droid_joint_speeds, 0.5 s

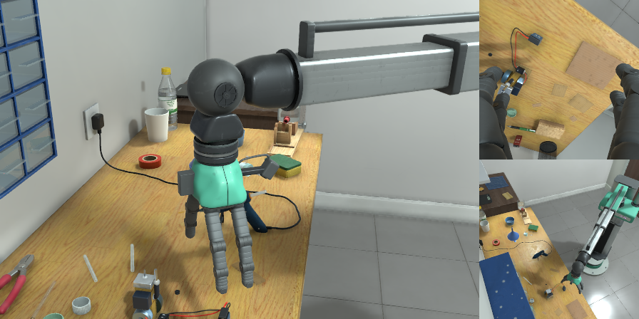R joints -2 193 242 0 -90 -88, 964 40 213, 0 0 -100, 0 100 0, 126, tips 18 -74 147, 18 74 147, -18 74 147, -18 -74 147. Torso joints 889. Camera 1182 676 644, -34 -86 -39, -93 36 1

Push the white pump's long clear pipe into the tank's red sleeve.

[0.06, -0.001, -0.002, 0.00, 0.00, 0.20, 0.17, 0.000, 0.028, 0.001, 0.000, -0.028, 0.001, 0.000, -0.028, 0.001, 0.000, 0.028, 0.001, 0.000]
